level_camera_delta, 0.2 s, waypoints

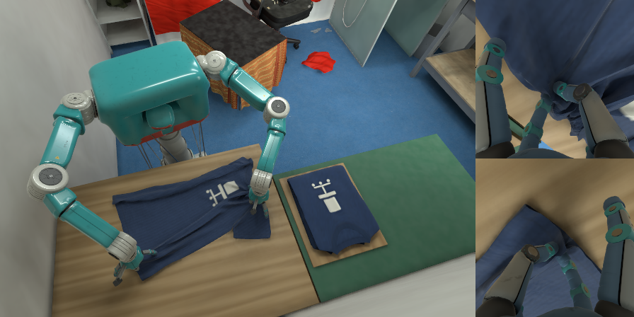R -386 1082 168, -10 99 -9, -53 2 85, 0, tips 0 -3 123, 75 0 122, 0 10 123, -76 0 121. L 88 1103 426, 0 100 -1, -89 0 -46, 0, tips 0 7 123, 75 0 122, 0 -7 125, -76 0 122. Base. Camera 1132, 0 86 50, 100 0 0

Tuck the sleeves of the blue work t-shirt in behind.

R505487501500500499500t500531471i500500500m500458456r500500500 L507480498t500468471i501500500m500543450r501500500 B500500500
